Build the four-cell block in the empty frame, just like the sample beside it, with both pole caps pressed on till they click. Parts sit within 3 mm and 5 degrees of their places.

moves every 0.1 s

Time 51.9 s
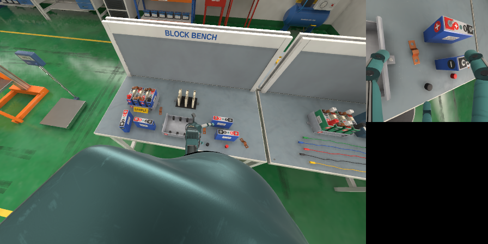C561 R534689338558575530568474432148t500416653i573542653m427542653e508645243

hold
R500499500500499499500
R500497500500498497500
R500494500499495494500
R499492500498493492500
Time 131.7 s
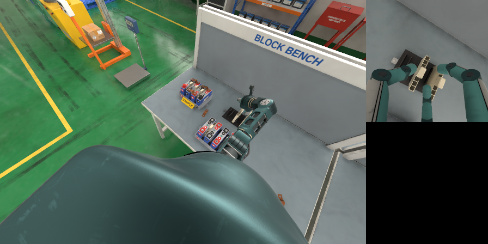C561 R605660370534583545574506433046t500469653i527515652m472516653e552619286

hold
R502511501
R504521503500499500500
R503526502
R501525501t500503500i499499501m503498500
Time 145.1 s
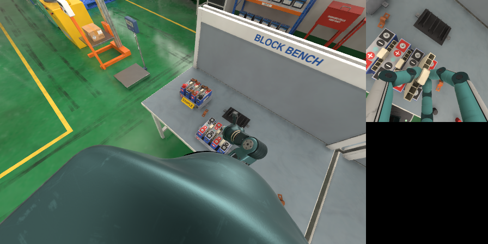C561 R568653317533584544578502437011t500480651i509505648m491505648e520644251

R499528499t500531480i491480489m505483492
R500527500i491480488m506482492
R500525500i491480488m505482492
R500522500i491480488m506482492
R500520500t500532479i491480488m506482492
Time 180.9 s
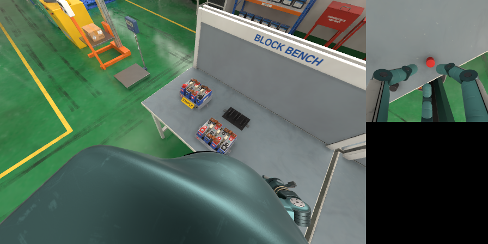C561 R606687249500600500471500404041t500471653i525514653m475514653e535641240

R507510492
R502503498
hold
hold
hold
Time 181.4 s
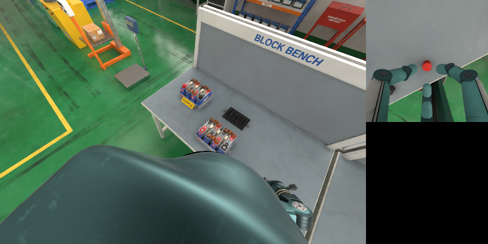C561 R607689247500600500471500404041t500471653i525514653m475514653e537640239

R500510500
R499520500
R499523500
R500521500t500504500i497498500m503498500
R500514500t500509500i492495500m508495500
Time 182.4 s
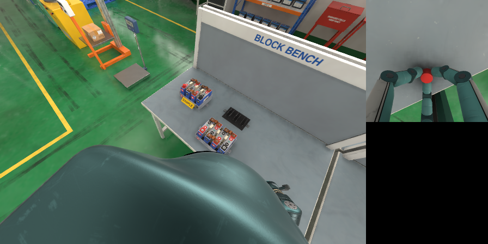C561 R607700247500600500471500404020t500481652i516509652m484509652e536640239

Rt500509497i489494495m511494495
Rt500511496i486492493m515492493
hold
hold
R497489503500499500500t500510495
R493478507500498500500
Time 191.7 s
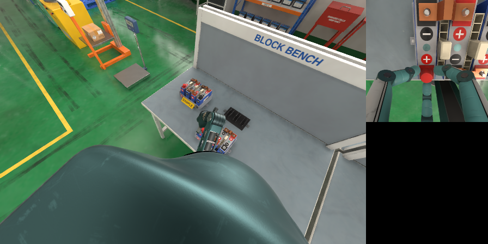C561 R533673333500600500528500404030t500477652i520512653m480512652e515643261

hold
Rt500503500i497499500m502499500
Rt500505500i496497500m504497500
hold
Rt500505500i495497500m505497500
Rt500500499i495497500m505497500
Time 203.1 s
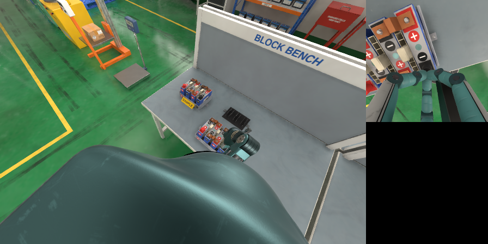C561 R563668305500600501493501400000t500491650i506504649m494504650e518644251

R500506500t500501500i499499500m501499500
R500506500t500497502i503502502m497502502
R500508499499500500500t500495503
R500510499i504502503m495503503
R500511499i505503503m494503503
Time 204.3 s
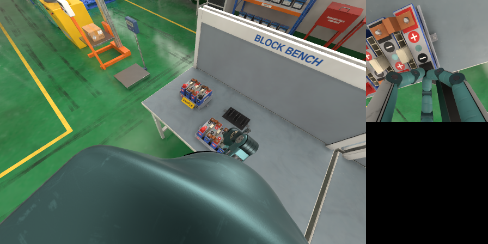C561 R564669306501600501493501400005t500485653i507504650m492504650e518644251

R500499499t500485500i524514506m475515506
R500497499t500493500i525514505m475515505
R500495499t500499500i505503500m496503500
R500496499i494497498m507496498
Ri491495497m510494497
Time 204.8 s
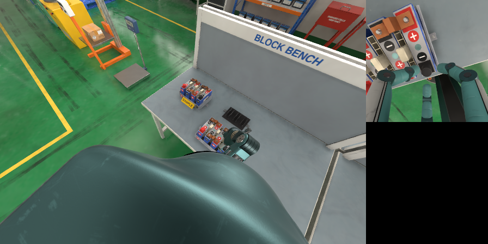C561 R563667305500600500493500400039t500475653i525514654m475515654e518644251

hold
R500501501
R500504501
R500508500
R500511499
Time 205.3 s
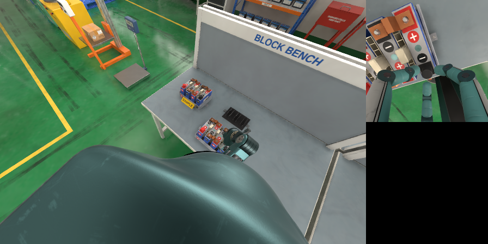C561 R563670305500600500493500400032t500476653i521512652m479512652e517644251

R500513499
R500509500
hold
hold
Rt500503500i498499500m502499500
Rt500506500i496498500m504498500
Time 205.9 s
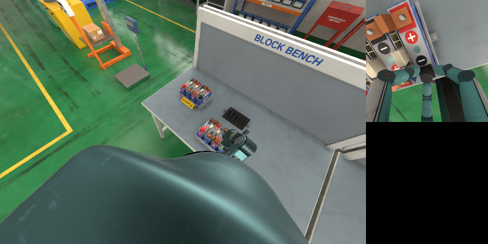C561 R563673305500600500493500400031t500476653i521512652m479512652e516644249

Ri496498500m504498500
Rt500506500i496498500m504498500
Rt500501500i496498500m504498500
Ri496498500m504498500
Ri496497500m501500500
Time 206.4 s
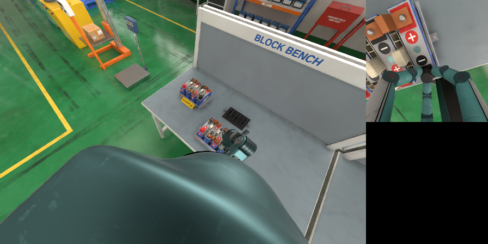C561 R563673305500600500493500400021t500481653i516509653m484509653e516644249

Rt500505498i497498498m503498498
Rt500506498i496498498m504497498
R500499500
R500498500i497498498m504497498
R500498500
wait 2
Rt500502499i498499499m502499499
R500500500t500500499i500500501m501500500
Rt500499500i501501500m499500500
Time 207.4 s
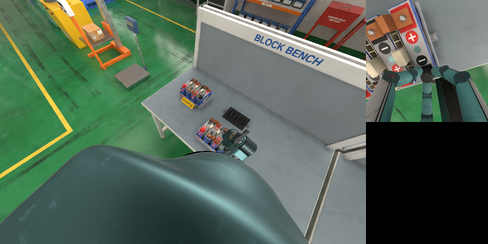C561 R563672305500600500493500400020t500482653i516509653m484509653e516644249

Rt500498500i502501500m499501500
Rt500498500m498501499
Rt500497500i503502500m497502500
Rt500496500m497502500
Rt500497500
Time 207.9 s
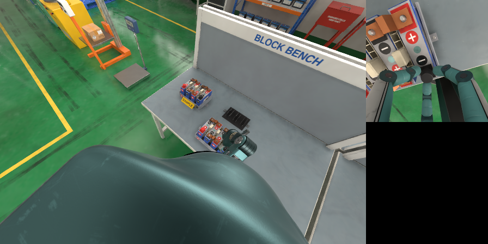C561 R563672305500600500493500400029t500477653i519511653m480511653e516644250

R500498500
R500489500501500499500
R501480500502500498500t500498500i502501500m498501500
R503476503506500495500t500493500i507504500m493504500
R505475506510500491500t500488500i512507500m489506500
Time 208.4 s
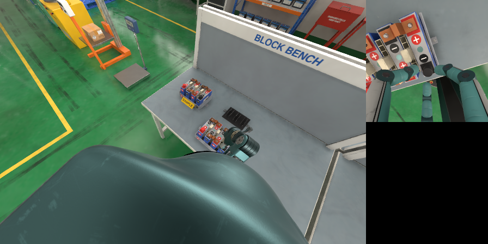C561 R564664306506600507493507400039t500472653i523514653m476514653e517644250

R506476507513500489500t500484500i515509500m486508500
R507477508514500488500t500487500i512507500m488507500
R507478508513500488500
R507479508513500488500
R508480508513500488500
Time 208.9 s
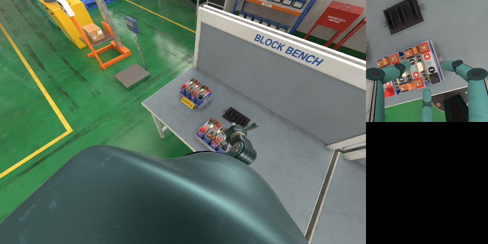C561 R569651311527591531498532405070t500457653i537521653m463522653e512645246

R507480508512500489500
R506482507510500492500
R505486506507500494500
R503493503
R501498501501500499500
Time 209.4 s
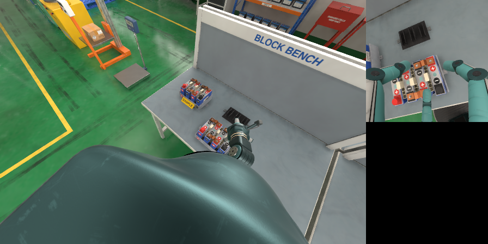C561 R571644314537583542502544410070t500456653i537522653m462522653e509645243

hold
hold
hold
hold
hold
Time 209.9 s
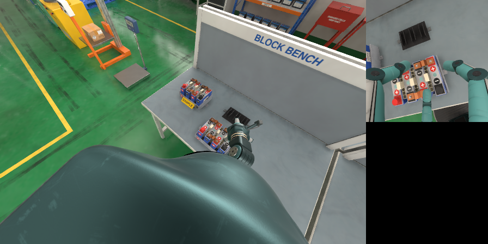C561 R571644314537583542502545411070t500456653i537522653m462522653e508645243

hold
hold
hold
hold
hold
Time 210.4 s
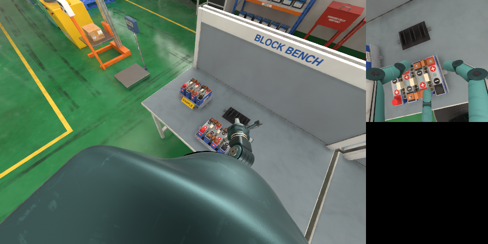C561 R571644314537583542502545411070t500456653i537522653m462522653e508645243

done
